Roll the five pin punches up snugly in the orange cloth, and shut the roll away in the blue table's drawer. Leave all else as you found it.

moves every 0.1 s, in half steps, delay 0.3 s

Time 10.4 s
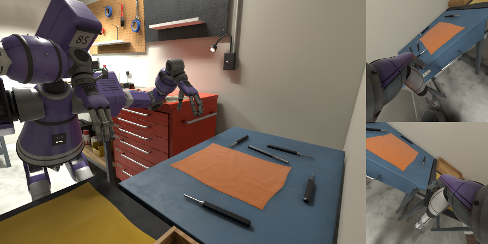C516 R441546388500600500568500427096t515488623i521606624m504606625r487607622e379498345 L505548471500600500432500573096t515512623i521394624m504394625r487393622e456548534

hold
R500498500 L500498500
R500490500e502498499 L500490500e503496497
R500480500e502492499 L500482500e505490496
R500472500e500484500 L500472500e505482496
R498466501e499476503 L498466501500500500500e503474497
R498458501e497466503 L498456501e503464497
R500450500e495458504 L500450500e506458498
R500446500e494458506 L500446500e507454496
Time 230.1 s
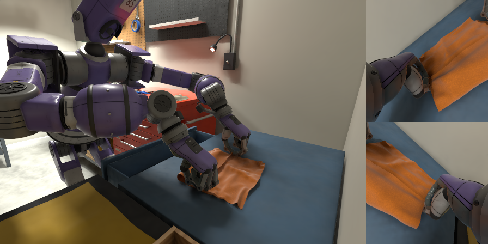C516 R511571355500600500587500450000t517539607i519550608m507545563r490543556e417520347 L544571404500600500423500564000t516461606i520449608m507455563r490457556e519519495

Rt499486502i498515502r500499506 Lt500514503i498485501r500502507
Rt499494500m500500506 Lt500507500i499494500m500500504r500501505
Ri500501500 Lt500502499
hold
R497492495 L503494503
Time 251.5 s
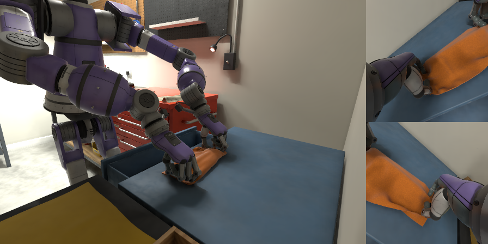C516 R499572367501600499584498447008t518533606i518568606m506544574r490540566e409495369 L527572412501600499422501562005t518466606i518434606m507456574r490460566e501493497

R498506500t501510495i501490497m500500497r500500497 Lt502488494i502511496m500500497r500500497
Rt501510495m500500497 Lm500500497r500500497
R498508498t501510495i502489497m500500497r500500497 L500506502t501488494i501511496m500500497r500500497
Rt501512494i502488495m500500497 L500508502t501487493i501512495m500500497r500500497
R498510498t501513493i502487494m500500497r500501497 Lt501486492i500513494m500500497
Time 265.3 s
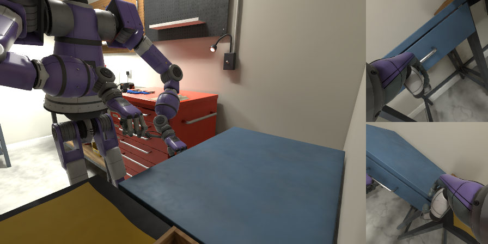C516 R462555401511599493581487443015t517526607i517568608m506543574r490540566e390497360 L498602437521594473442534574000t518461606i519449607m507457569r490458561e484512520

Li500499500
hold
hold
L498494502t500498499i500498500
L488484511t500502500i499493501m500500501r500501501
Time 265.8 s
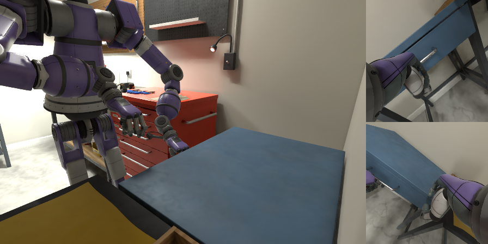C516 R462555401511599493581487443015t517526607i517568608m506543574r490540566e390497360 L499601436522594472443535574000t517462606i520451607m507457568r490458561e485512519

L469474527t500510502i498484502m499500502r500501504
L452468541t500514500i498480501m499500505r500501505
R498500502 L448464544t499513501i498484500m500500505
L455466538t500507500i499492499
L467474528t500503500i500498500e501482524
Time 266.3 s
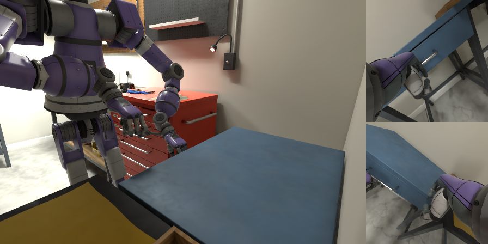C516 R462555401511599493581487443015t517526607i517568608m506543574r490540566e390497360 L496597439521594473442534574004t517468607i518440608m506457570r490460563e485510522

L477482517t500500499i500501500
L490490508
hold
hold
Li500501500
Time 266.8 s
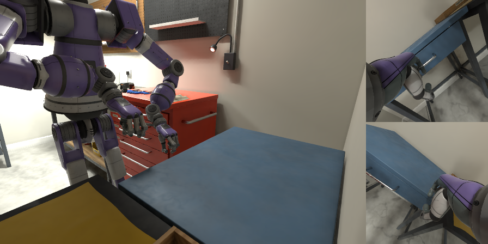C516 R462555401511599493581487443015t517526607i517568608m506543574r490540566e390497360 L486590446521594473442534574019t517477606i517429608m507457574r490460566e485505530

hold
hold
hold
hold
hold
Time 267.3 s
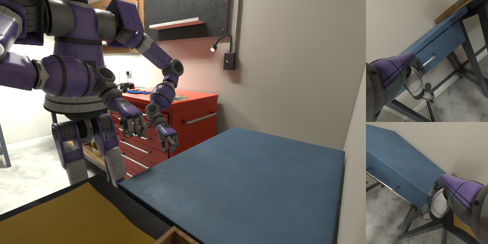C516 R462555401511599493581487443015t517526607i517568608m506543574r490540566e390497360 L486590447521594473442534574018t517477606i517430608m507457574r490460566e485505531

hold
hold
hold
hold
hold
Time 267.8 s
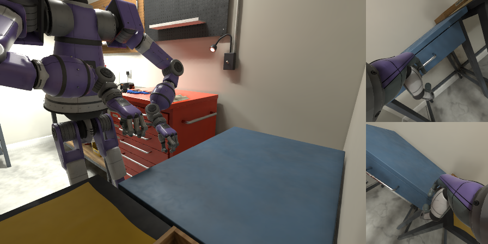C516 R462555401511599493581487443015t517526607i517568608m506543574r490540566e390497360 L486590447521594473442534574018t517477606i517430608m507457574r490460566e485505531

done
